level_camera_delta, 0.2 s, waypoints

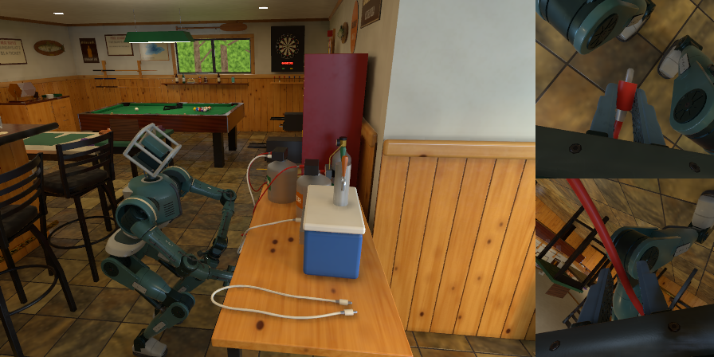R -256 1146 1509, -50 44 74, -25 75 -61, 27. L -364 1118 1472, -48 87 -11, -32 -5 95, 17. Base. Camera 1605, 0 36 93, 100 1 0

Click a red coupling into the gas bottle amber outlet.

R500500500500500500513 L500500500500500500483
